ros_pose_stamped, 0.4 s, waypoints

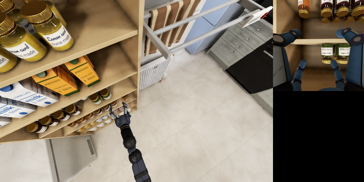R 413 78 1010, 83 17 -53, 23 76 60, 112, tips 0 -64 146, 65 0 147, 0 64 147, -64 0 147. Base. Head -13 68. Camera 255 -13 1738, 36 -9 -93, -23 -97 0
pose: {position: {x: 0.4132, y: 0.0779, z: 1.0098}, orientation: {x: 0.254, y: 0.836, z: 0.230, w: 0.428}}
gripper: {position: 0.1121}
thumb: {thumb_x: 0.0000, thumb_y: -0.0643, thumb_z: 0.1465}
index: {index_x: 0.0646, index_y: 0.0004, index_z: 0.1465}
middle: {middle_x: 0.0002, middle_y: 0.0638, middle_z: 0.1466}
ring: {ring_x: -0.0636, ring_y: -0.0003, ring_z: 0.1467}
base: {forward: 0.0000, left: 0.0000, turn_left: 0.000}
head: {pan: -0.234, tilt: 1.194}

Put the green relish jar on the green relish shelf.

pose: {position: {x: 0.4131, y: 0.0788, z: 1.0098}, orientation: {x: 0.254, y: 0.836, z: 0.230, w: 0.429}}
index: {index_x: 0.0647, index_y: 0.0004, index_z: 0.1465}
middle: {middle_x: 0.0002, middle_y: 0.0641, middle_z: 0.1466}
ring: {ring_x: -0.0639, ring_y: -0.0002, ring_z: 0.1467}
base: {forward: -0.0243, left: 0.0808, turn_left: 0.153}
